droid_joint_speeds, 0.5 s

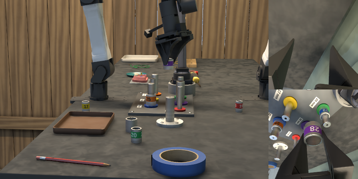R joints 80 -9 108 69 98 34, 104 -58 140, 18 18 -97, -70 71 0, 34. L joints 0 25 76 79 90 2, 397 296 112, -1 -1 -100, -3 100 -1, 75. Camera 1617 -162 349, -98 -1 -20, -1 100 0

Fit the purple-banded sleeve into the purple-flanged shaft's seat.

[-0.41, 0.42, -0.29, -0.18, -0.09, -0.41, 0.68, 0.00, 0.00, 0.00, 0.00, 0.00, 0.00, 0.00]
